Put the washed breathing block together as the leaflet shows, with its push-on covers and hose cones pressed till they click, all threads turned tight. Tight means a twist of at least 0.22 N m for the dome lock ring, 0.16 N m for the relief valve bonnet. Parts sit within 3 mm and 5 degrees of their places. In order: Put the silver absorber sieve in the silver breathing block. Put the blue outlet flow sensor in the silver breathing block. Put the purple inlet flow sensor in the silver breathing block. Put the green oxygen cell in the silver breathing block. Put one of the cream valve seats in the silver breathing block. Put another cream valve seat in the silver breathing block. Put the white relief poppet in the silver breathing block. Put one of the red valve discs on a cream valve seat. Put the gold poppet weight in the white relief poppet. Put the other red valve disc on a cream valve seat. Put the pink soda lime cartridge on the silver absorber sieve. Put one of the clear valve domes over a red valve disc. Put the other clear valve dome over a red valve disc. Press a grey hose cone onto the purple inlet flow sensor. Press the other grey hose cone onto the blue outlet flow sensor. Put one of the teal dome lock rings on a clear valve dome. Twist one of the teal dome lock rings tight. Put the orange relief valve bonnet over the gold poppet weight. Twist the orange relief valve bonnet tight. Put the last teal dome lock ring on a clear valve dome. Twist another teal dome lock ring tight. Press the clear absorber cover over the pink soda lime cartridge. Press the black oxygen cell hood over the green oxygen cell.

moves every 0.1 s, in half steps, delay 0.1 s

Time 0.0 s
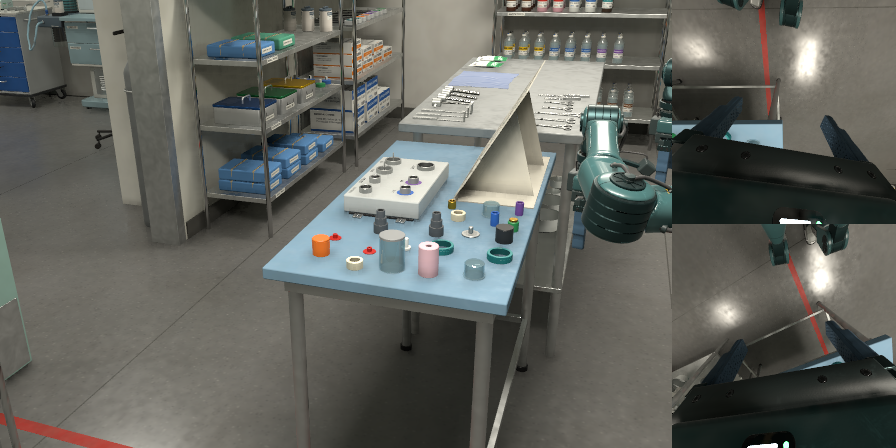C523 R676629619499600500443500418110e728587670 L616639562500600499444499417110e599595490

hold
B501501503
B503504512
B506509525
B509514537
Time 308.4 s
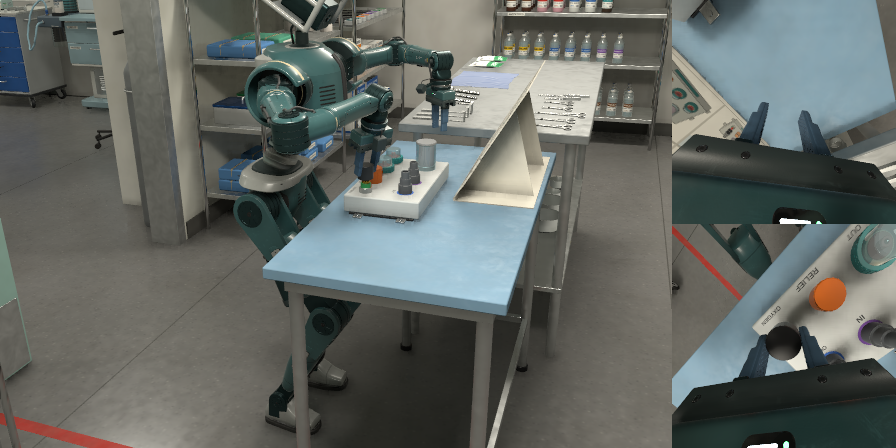C523 R516655711485597520579499561041e473608647 L581656822500600500461500592043e550605890

R500510500
R500510500
R500510500
R500510500
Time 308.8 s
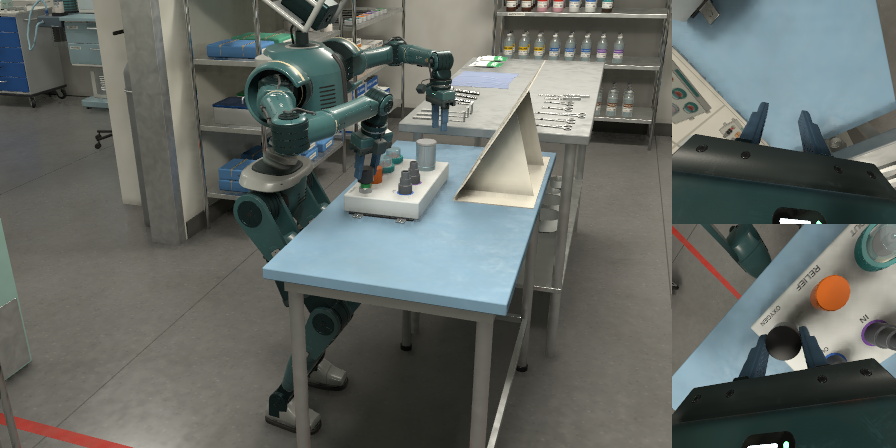C523 R516657711485597520579500561041e472609647 L581656822500600500461500592043e550605890

R500510500
R500510500
R500510500
R500510500
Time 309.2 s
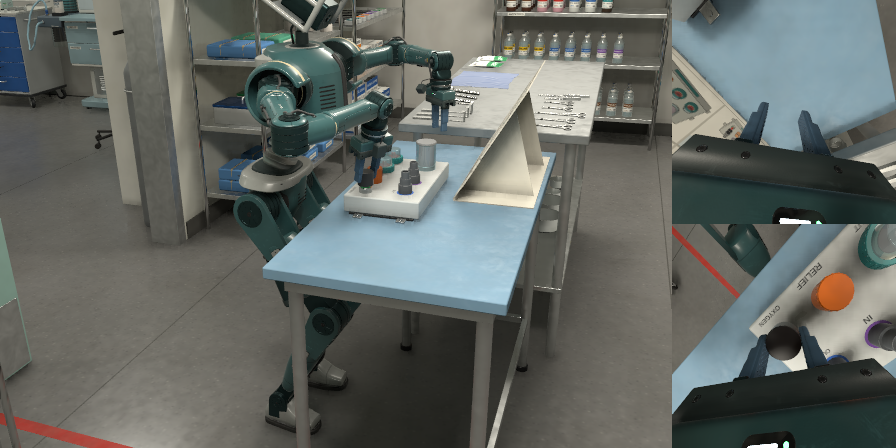C523 R516659711485597520579499561041e472610647 L581656822500600500461500592043e550605890

R500510500
R500510500
R500510500
R500510500
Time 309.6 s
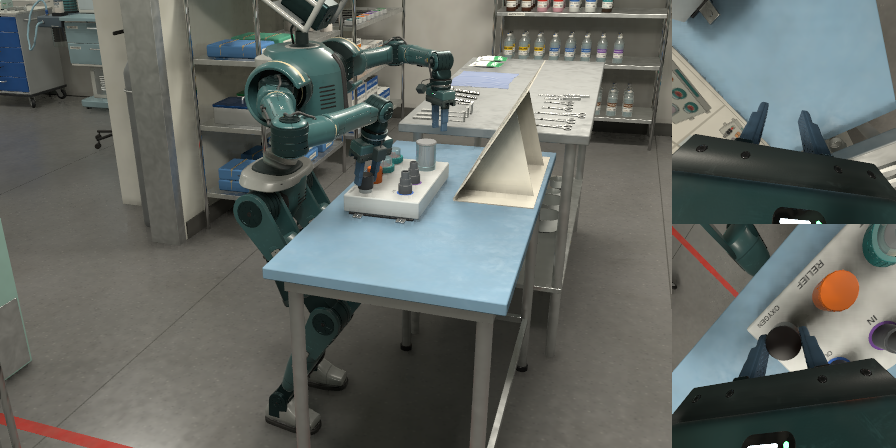C523 R516662711485597520579499561041e472611647 L581656822500600500461500592043e550605890

R500510500
R500510500
R500510500
R500508500
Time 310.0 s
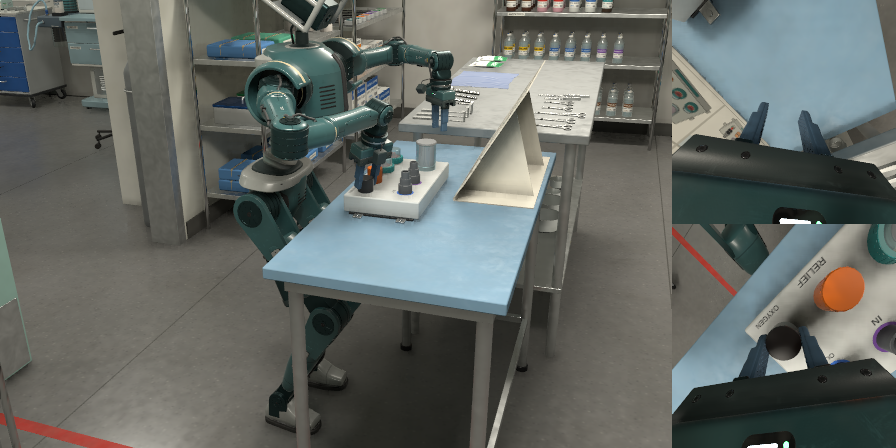C523 R516664711485597520579499561041e472612647 L581656822500600500461500592043e550605890

R500500500
hold
hold
hold
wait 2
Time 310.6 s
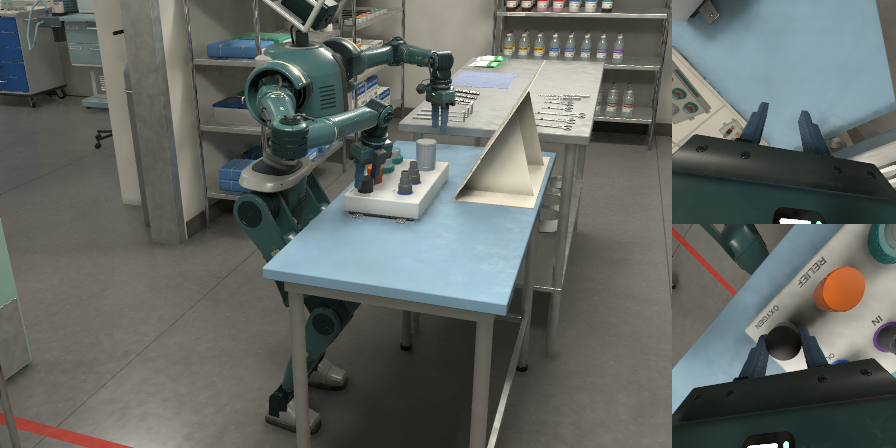C523 R516664711485597520579499561041e472612647 L581656822500600500461500592043e550605890

R500508500
R500514500
R500520500
R500526500
R500526500
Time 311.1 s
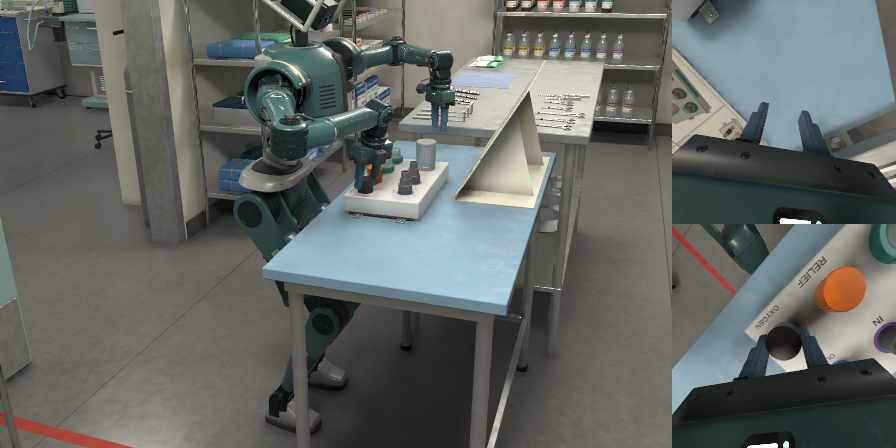C523 R515664711485597520579499561041e472612648 L581656822500600500461500592043e550605890

hold
R500520500
R500512500
R500504500
R500498500
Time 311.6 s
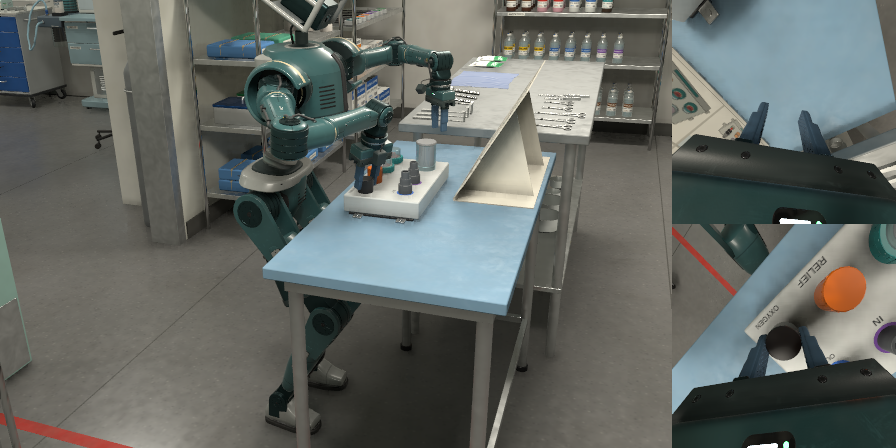C523 R515664711485597520579500561041e472612648 L581657822500600500461500592043e550605890

R500496500
hold
hold
R500500500
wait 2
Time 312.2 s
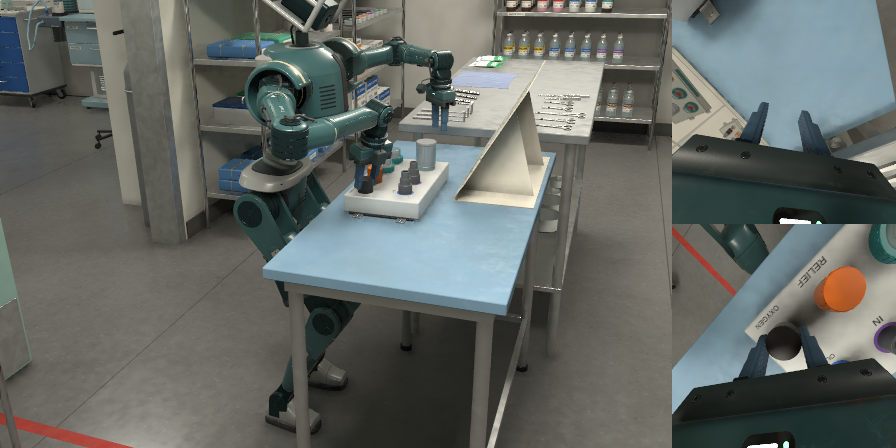C523 R515664711485597520579499561041e472612648 L581656822500600500461500592043e550605890

hold
R500500500500500500511
hold
hold
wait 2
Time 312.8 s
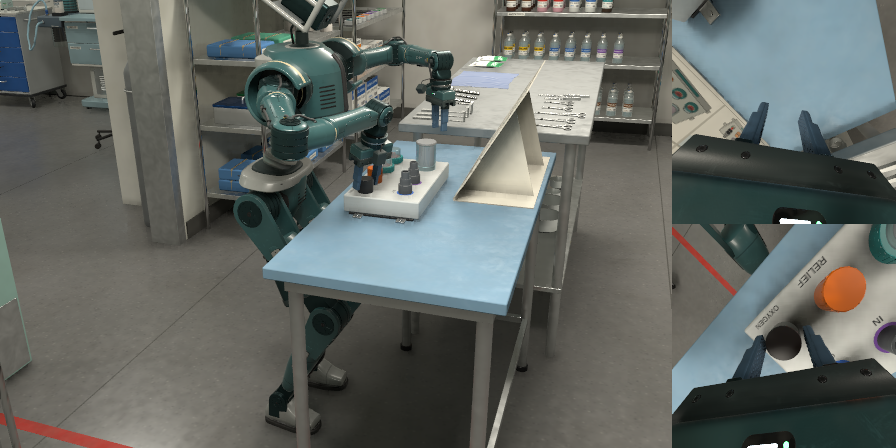C523 R515664711485597520579499561052e472612648 L581656822500600500461500592043e550605890

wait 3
R500492500
R500472500
R498452494
R491434478
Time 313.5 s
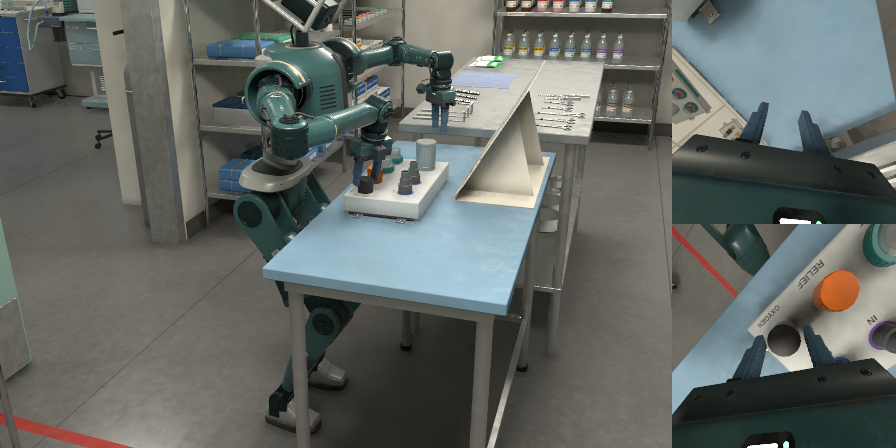C523 R515660711485597520579499561052e472611647 L581656822500600500461500592043e550605890

R486424461
R479420447
R477422439500500500527
R477428439
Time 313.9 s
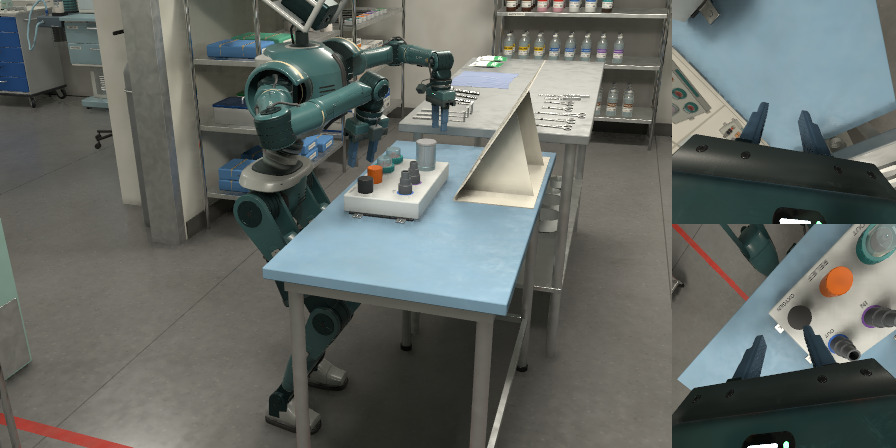C523 R512643702486597520579499561052e464606646 L581656822500600500461500592043e550605890

R481440447
R484458459
R489476471
R495490486
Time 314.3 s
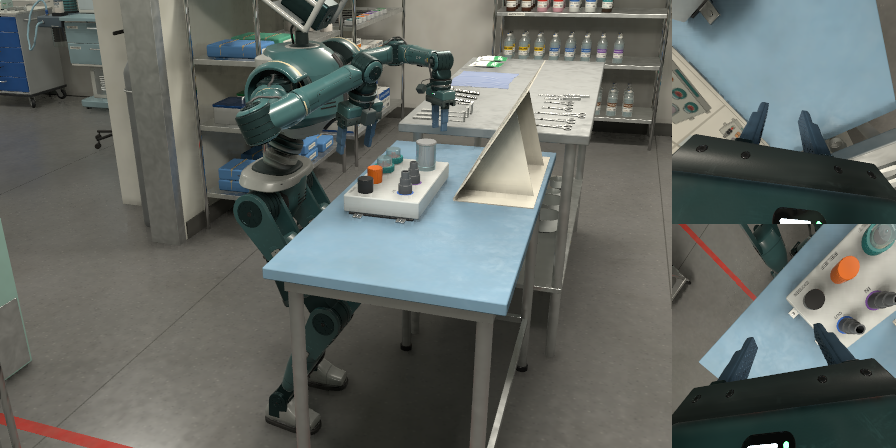C523 R507632691486597520579499561079e455602646 L581656822500600500461500592043e550605890

hold
R500500500
hold
hold
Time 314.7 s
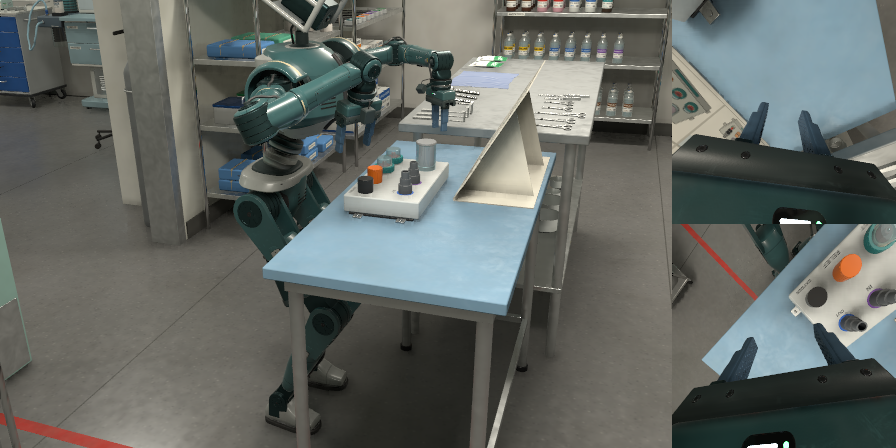C523 R507631690485597520579499561079e454602646 L581656822500600500461500592043e550605890

hold
hold
hold
hold
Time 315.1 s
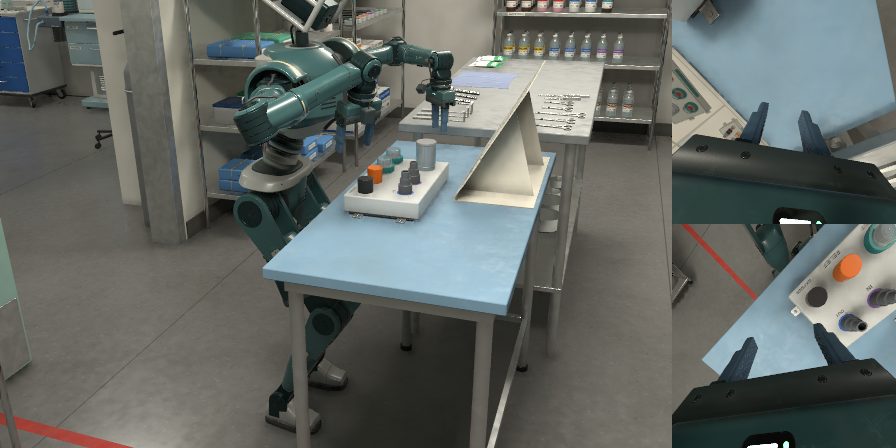C523 R507631690485597520579499561079e454602646 L581656822500600500461500592043e550605890

done
